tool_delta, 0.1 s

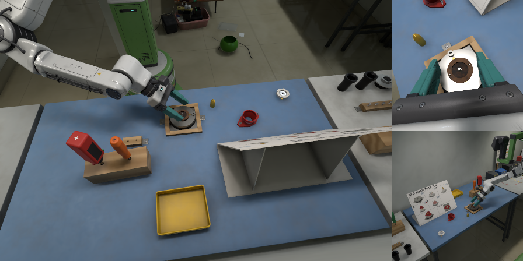R -58 571 438, 72 67 -18, -24 0 -97, 66. Base. Camera 638, -1 85 52, 100 1 0

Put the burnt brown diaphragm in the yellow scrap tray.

R487500512500500500500 B500500500
